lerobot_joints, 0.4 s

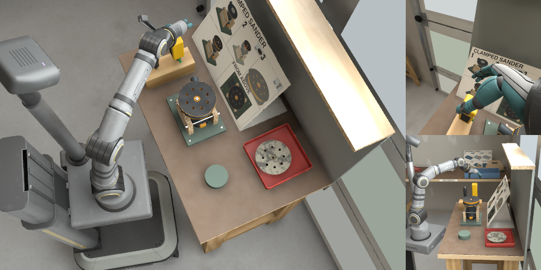R joints -1 5 55 79 -8 51 52, 345 416 276, -15 53 -84, 96 27 0, 70, tips 12 -2 105, 18 81 106, 3 80 106. Torso joints 406. Base. Camera 290 -395 1586, 6 32 -95, 99 -16 1
{"j1.pos": -1.2, "j2.pos": 5.0, "j3.pos": 55.2, "j4.pos": 78.5, "j5.pos": -7.7, "j6.pos": 50.5, "j7.pos": 52.1, "grip.pos": 86, "thumb_x.pos": 12.2, "thumb_y.pos": -1.9, "thumb_z.pos": 104.7, "index_x.pos": 17.8, "index_y.pos": 80.5, "index_z.pos": 105.6, "middle_x.pos": 3.2, "middle_y.pos": 80.1, "middle_z.pos": 105.5, "t1.pos": 405.9, "forward.pos": 0.0, "left.pos": 0.0, "turn_left.pos": 0.0}

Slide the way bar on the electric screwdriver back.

{"j1.pos": 8.2, "j2.pos": -12.3, "j3.pos": 36.7, "j4.pos": 93.8, "j5.pos": 44.7, "j6.pos": 48.0, "j7.pos": 18.1, "grip.pos": 87, "thumb_x.pos": 12.2, "thumb_y.pos": -1.9, "thumb_z.pos": 104.8, "index_x.pos": 17.8, "index_y.pos": 80.6, "index_z.pos": 105.6, "middle_x.pos": 3.2, "middle_y.pos": 80.3, "middle_z.pos": 105.5, "t1.pos": 405.9, "forward.pos": 0.0, "left.pos": 0.1, "turn_left.pos": 0.0}
